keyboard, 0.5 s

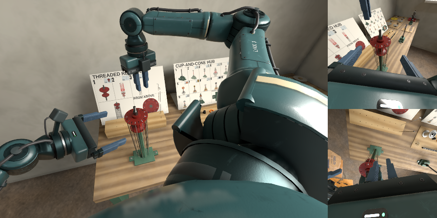R -82 298 449, 1 100 -1, 76 0 65, 22. L -163 345 284, 67 34 66, 63 21 -75, 110. Base. Head -55 43. Camera 659, 0 68 73, 100 0 0

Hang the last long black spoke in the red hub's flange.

R> d47 f16 w78 i1 e59
